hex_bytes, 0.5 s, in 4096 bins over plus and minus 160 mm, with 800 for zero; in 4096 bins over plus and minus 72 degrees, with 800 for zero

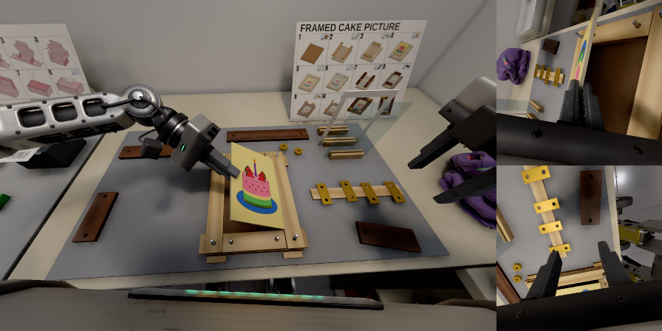R 270 204 130, 0 100 1, 5 1 -100, 48. L -34 290 197, 77 51 -38, -57 82 -3, 4. Base. Head 2 53. Camera 407, 0 80 60, 100 0 0

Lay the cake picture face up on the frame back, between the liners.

8008008008008008008FF7CD85A82F7F08007FAFF0800800800800800
